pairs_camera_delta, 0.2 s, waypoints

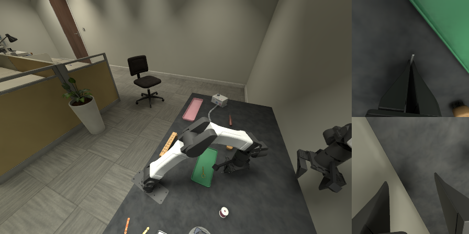R 551 271 507, -4 77 63, -85 -36 39, 75. L 265 293 660, 2 75 67, -18 -65 74, 3. Camera 657, 0 -78 -63

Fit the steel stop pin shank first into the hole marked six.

R: position x=+0 y=+0 z=+0 | L: position x=-1 y=+1 z=+0 rotation rx=+0.1 ry=+0.5 rz=-0.9 grip=-3
